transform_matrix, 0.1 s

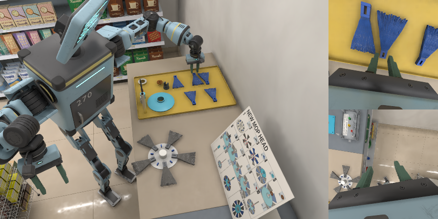R 437 -423 357, 32 -14 -94, -39 -92 0, 60. L 297 649 44, 0 0 -100, -70 -71 0, 26. Base. Camera 966 -489 1073, -44 53 -73, 80 60 -5
right matrix: 0.865 -0.389 0.316 0.437 -0.364 -0.921 -0.137 -0.423 0.344 0.003 -0.939 0.357; gripper: 0.060
left matrix: 0.714 -0.700 -0.003 0.297 -0.700 -0.714 -0.002 0.649 0.000 0.003 -1.000 0.044; gripper: 0.026
base: 0.000 0.000 0.000

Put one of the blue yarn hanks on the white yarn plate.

right matrix: 0.865 -0.389 0.316 0.437 -0.364 -0.921 -0.137 -0.423 0.344 0.004 -0.939 0.356
left matrix: 0.714 -0.700 -0.003 0.297 -0.700 -0.714 -0.001 0.648 -0.001 0.003 -1.000 0.043
